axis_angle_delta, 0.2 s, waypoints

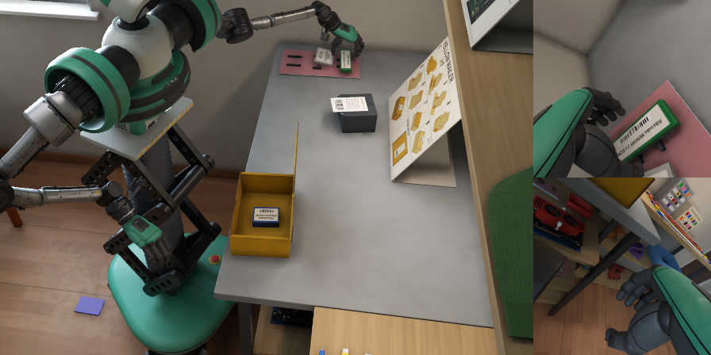R 157 -227 745, 19 -9 -98, 98 -8 19, 40, tips 15 19 124, 21 75 125, 4 75 126, -13 75 122, -27 77 109. L 286 817 859, -11 25 -96, -92 -40 1, 69, tips 15 -5 124, 21 -89 125, 4 -90 125, -13 -88 121, -28 -90 109. Base. Camera 892 -953 2000, -34 63 -70, 89 47 -1

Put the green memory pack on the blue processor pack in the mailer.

right position: 0.0 0.0 0.0; rotation: 0.79 0.59 0.17 0.1; gripper: 4.0; thumb: 0.0 0.1 0.0; little: 0.0 0.0 0.0
left position: -0.2 0.3 -2.1; rotation: 0.76 -0.61 0.21 0.2; gripper: 6.5; thumb: 0.0 -0.2 0.0; index: 0.0 0.1 0.0; middle: 0.0 0.3 0.0; ring: 0.0 0.0 0.0; little: 0.0 0.0 0.1
base: 0.0 0.0 0.0
